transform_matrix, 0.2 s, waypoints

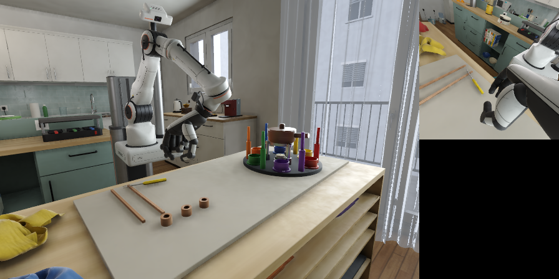R 525 -13 88, 18 -23 -96, -89 -46 -6, 13, tips 24 42 155, 25 91 157, 9 62 105, -14 57 94, -30 55 84. Base. Camera 1200 -330 315, -81 55 -20, 57 82 -3
matrix: 0.427 -0.885 0.185 0.525 -0.857 -0.461 -0.232 -0.013 0.290 -0.060 -0.955 0.088; gripper: 0.013; thumb: 0.024 0.042 0.155; index: 0.025 0.091 0.157; middle: 0.009 0.062 0.105; ring: -0.014 0.057 0.094; little: -0.030 0.055 0.084
base: 0.000 0.000 0.000

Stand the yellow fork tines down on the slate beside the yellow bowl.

matrix: 0.161 -0.982 0.098 0.509 -0.936 -0.184 -0.300 -0.060 0.313 -0.044 -0.949 0.067; index: 0.024 0.090 0.156; little: -0.030 0.056 0.084
